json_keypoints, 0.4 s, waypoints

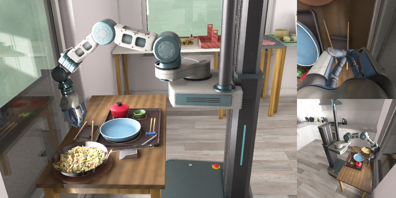R 616 135 58, -16 -2 -99, 76 -64 -11, 5, tips 0 -11 157, 12 0 157, 0 13 157, -13 0 157. Base. Camera 50 1271 693, 17 -90 -40, -99 -17 -4
{"arm": {"points": [634.4, 137.5, 176.7, 606.0, 143.5, 59.6, 625.2, 127.5, 56.8], "thumb": [0.0, -11.5, 157.4], "index": [11.7, 0.0, 157.1], "middle": [0.0, 12.6, 157.2], "ring": [-12.8, 0.0, 156.9]}, "base": [0.0, 0.0, 0.000]}

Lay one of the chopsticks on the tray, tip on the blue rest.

{"arm": {"points": [634.7, 137.6, 179.4, 607.8, 142.0, 62.1, 623.5, 128.9, 59.8], "thumb": [0.0, -8.0, 156.4], "index": [7.7, 0.0, 156.2], "middle": [0.0, 10.6, 156.6], "ring": [-10.8, 0.0, 156.4]}, "base": [0.6, 0.0, 0.001]}
